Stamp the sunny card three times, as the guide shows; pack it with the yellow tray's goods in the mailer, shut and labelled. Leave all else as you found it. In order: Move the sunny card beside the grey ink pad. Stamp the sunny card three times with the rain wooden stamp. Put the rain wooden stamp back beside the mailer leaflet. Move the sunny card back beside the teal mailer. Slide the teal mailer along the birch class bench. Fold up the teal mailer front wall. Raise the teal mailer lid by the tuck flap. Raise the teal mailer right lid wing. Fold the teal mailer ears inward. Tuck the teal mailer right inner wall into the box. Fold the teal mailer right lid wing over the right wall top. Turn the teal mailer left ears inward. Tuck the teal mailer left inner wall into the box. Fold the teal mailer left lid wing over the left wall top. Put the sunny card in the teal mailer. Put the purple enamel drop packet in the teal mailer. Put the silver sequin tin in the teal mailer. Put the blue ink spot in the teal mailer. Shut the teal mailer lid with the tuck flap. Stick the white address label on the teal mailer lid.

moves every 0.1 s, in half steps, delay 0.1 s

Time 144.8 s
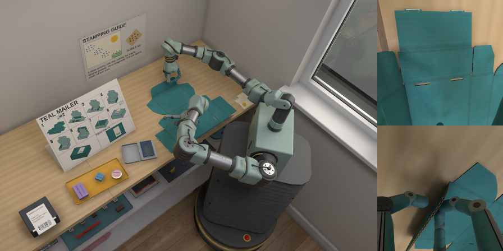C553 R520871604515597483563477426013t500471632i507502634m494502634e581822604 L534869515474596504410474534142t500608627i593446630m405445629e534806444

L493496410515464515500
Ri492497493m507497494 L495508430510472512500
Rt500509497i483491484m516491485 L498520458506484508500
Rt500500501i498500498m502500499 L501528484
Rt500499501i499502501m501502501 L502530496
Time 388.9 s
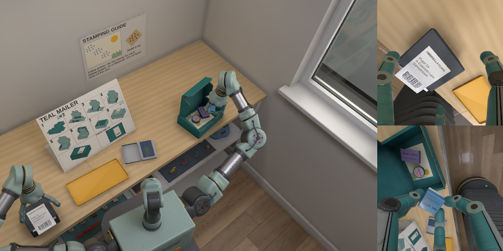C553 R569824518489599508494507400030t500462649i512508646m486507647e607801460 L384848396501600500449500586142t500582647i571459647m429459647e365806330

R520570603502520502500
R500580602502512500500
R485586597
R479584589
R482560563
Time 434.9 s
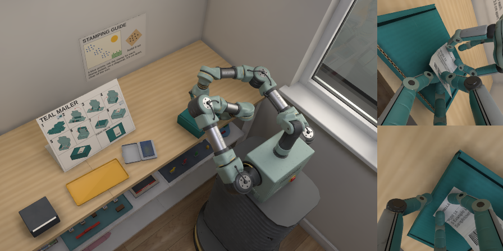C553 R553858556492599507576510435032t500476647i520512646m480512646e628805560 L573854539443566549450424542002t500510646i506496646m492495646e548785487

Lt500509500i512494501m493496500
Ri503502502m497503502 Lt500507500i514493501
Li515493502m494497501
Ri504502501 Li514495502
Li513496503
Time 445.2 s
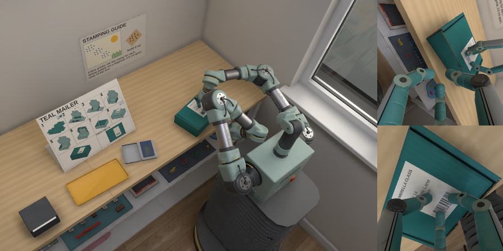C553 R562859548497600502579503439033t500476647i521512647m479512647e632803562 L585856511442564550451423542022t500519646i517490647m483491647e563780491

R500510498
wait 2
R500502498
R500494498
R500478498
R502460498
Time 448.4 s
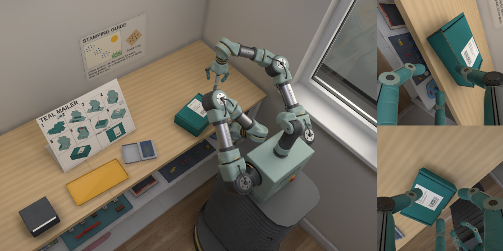C553 R574826567498600502579503439070t500457647i537521647m463522647e644783558 L585856511442564550451423542060t500538646i533481647m467481647e563780491

hold
hold
hold
hold
hold
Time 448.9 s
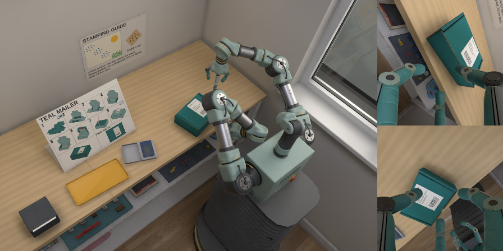C553 R574826567498600502579503439070t500457647i537521647m463522647e644783558 L585856511442564550451423542060t500538646i533481647m467481647e563780491

done
